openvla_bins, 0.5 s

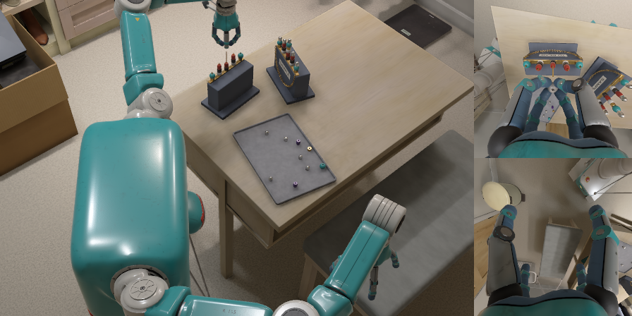R 292 247 1351, -1 62 79, -8 -78 61, 126, tips 0 -73 123, 72 0 123, 0 72 123, -72 0 123. L -34 -372 1906, 0 62 78, -4 -78 62, 10, tips 0 11 123, 12 0 123, 0 -13 123, -12 0 123. Base. Camera 1514, 1 -62 -79

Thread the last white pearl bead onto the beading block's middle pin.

128 128 128 128 128 128 255 128 128 128 128 128 128 128 128 128 128 128 128 128 141 145 128 128 128 0 128 128 128 128 128 128 128 128 128 128 128 128 128 128 128
